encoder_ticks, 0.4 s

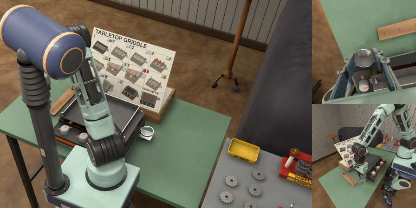R joints -49 34 16 103 -13 45 -16, 267 433 118, 0 0 -100, 100 -4 0, 50. Torso joints 405. Base. Camera -592 -338 1241, 69 20 -70, 35 -93 8
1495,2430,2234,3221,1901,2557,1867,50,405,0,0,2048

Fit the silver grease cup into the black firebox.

1584,2343,2253,3190,1939,2677,1765,45,405,0,0,2048
